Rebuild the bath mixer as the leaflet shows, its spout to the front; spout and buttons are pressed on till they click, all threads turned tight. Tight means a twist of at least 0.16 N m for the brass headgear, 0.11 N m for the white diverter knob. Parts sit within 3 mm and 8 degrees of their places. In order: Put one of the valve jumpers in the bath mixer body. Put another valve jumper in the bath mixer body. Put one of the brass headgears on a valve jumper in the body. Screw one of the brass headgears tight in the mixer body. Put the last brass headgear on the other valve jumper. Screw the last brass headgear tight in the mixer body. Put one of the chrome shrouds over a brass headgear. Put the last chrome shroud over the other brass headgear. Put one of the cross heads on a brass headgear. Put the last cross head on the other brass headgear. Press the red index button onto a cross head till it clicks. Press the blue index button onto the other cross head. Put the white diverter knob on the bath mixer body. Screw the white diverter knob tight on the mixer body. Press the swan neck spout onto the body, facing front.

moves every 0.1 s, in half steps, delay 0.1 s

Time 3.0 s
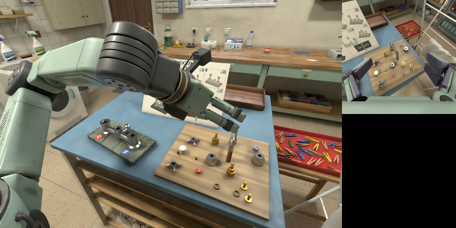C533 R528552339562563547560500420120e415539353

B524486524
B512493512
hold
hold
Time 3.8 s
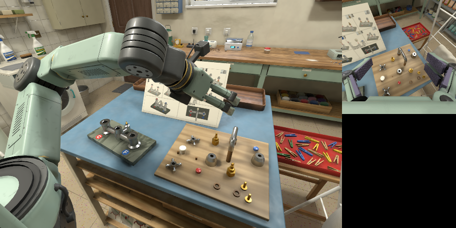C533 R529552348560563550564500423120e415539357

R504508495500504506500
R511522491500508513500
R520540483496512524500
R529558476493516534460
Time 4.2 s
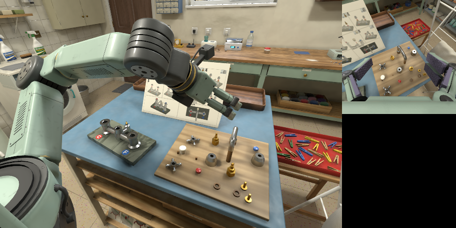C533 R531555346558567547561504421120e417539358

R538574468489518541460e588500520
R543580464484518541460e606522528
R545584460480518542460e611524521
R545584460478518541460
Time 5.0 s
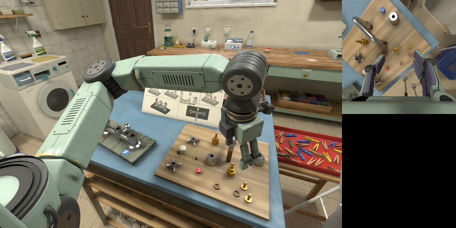C533 R548589331515598513530508405066e456543363

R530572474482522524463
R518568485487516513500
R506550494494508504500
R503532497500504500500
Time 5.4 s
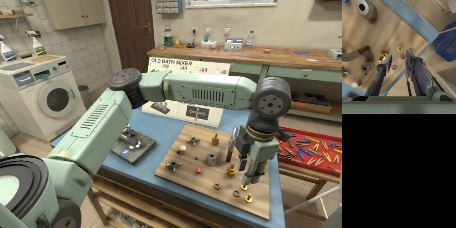C533 R554605326500600500515500401025e472552362

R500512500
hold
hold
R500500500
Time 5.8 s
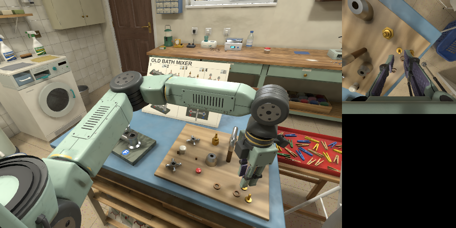C533 R554607326500600500514500401024e472552362

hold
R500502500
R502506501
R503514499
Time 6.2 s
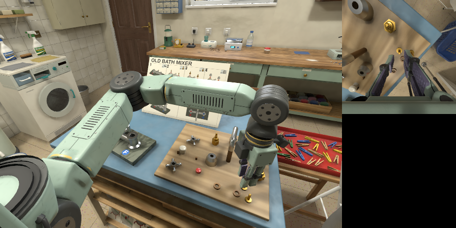C533 R554608326500600500514500401024e472553362

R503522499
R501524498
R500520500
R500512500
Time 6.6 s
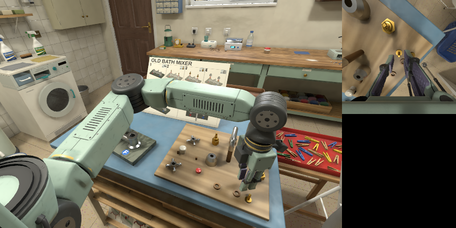C533 R555612326500600500514500401024e472555363

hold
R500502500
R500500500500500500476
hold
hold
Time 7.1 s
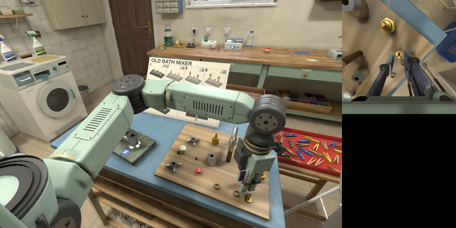C533 R555613326500600500514500401023e472555363

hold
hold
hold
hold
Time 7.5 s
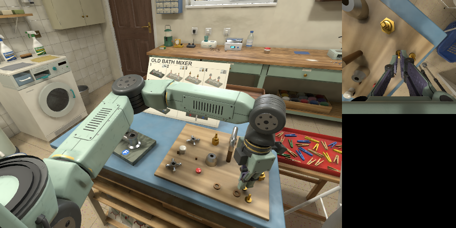C533 R555613326500600500514500401006e472555363

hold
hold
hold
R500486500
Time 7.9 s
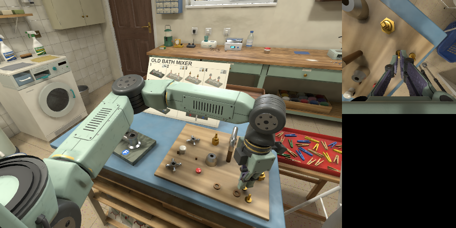C533 R555613326500600500514500401005e472555363

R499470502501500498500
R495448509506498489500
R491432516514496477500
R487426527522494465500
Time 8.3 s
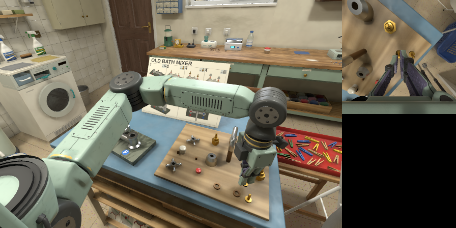C533 R554605327506600504515503401005e467549363

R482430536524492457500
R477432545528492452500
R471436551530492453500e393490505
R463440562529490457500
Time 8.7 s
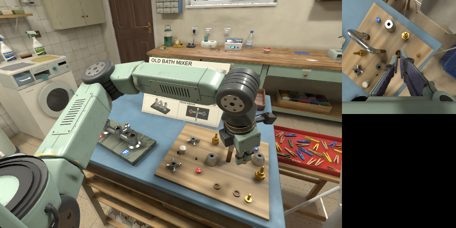C533 R550591334533592521523514404005e451544364

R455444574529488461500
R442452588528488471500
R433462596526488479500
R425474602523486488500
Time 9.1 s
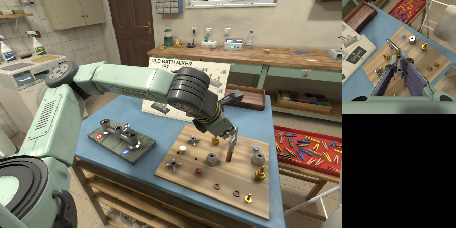C533 R539578352554571545537528411005e421546362

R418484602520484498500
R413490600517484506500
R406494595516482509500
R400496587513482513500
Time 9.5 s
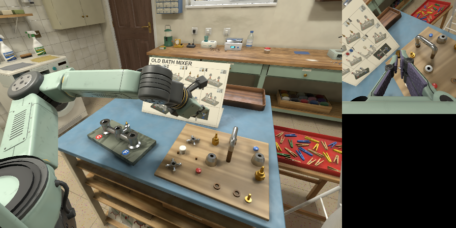C533 R520575373549563560546539421005e401549354

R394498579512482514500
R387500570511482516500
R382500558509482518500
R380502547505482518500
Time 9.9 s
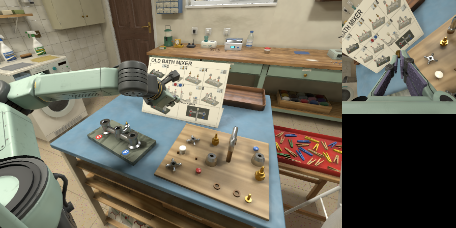C533 R500574388536562570551550430005e388550346

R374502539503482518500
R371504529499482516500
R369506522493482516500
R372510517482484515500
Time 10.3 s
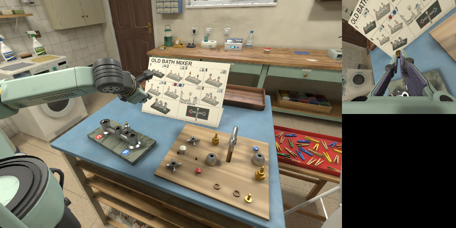C533 R473575396519564575552558437005e374551331

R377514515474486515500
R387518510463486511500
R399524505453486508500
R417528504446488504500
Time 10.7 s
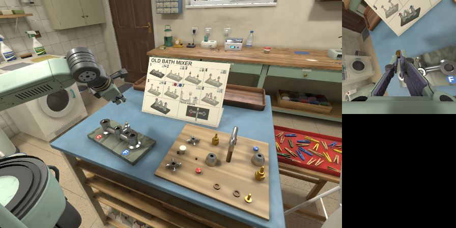C533 R443578399503581559555548431005e366551318

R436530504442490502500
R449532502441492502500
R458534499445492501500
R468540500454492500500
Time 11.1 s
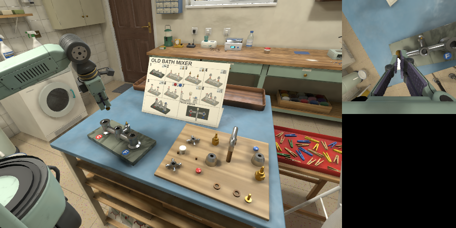C533 R430585400500598521559517421005e371549325

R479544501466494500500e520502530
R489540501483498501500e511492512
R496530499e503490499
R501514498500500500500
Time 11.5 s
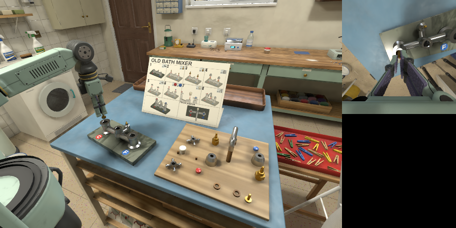C533 R426593400500600500562500421005e373549328

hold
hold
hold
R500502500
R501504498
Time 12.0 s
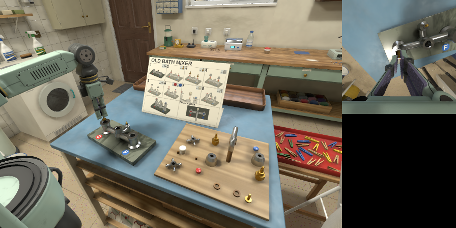C533 R426595400500600500562500421005e373548328

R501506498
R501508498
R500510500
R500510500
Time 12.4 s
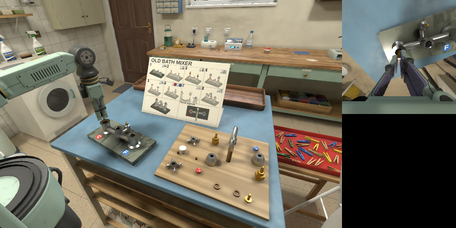C533 R426596399500600500562500422005e372549328

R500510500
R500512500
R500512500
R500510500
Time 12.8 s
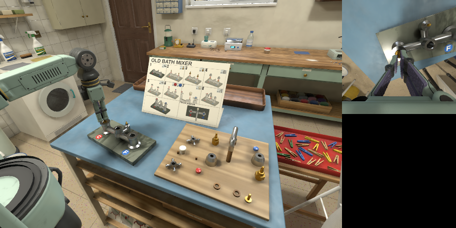C533 R426599399500600500562500421005e372550328

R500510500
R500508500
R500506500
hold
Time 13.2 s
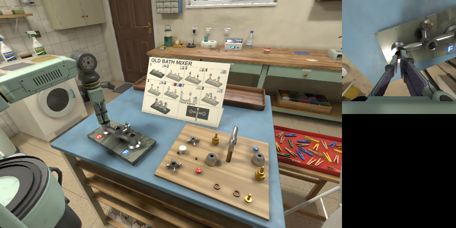C533 R426600399500600500562500421005e372551328

hold
R500502500500500500515
hold
hold
hold
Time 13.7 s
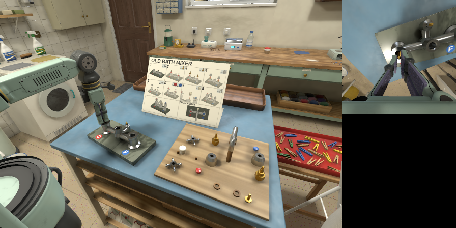C533 R426601399500600500562500421010e372551328

hold
hold
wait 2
R500484500
R502468501502500501500
